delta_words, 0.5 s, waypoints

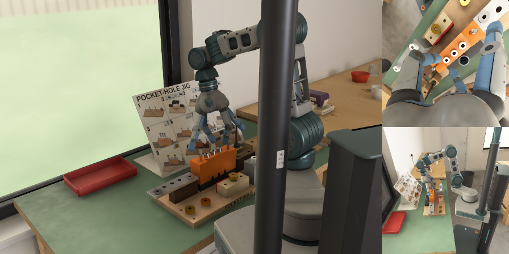R 70 474 1066, 16 97 -19, -63 25 74, 33, tips 0 -27 157, 112 0 148, 0 26 157, -114 0 147. Base. Camera 609, -1 37 93, 100 4 0

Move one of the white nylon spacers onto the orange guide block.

R right 100 up 20 away 20 tipaway 6 cw 7 tipleft 4 open 2t500499500i512500490m500501500r490500491 B500500500
